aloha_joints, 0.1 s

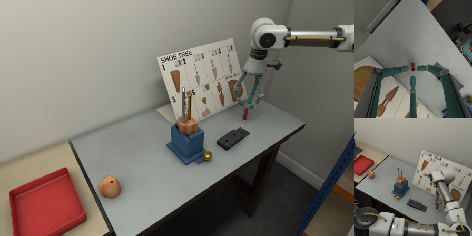R joints 86 76 -84 115 86 -88 -64, 512 -429 77, 0 0 -100, -22 98 0, 26, tips 0 -20 199, 17 9 200, -16 10 200. Torso joints 278. Base. Camera 112 298 577, 61 -52 -59, -65 -76 -1
[1.503, 1.332, -1.475, 2.008, 1.498, -1.530, -1.112, 0.15, 0.000, -0.020, 0.199, 0.017, 0.009, 0.200, -0.016, 0.010, 0.200, 0.278, 0.000, 0.000, 0.000]

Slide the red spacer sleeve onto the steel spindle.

[1.488, 1.330, -1.483, 2.007, 1.484, -1.511, -1.109, 0.15, 0.000, -0.019, 0.199, 0.017, 0.009, 0.200, -0.016, 0.009, 0.200, 0.278, 0.000, 0.000, 0.000]
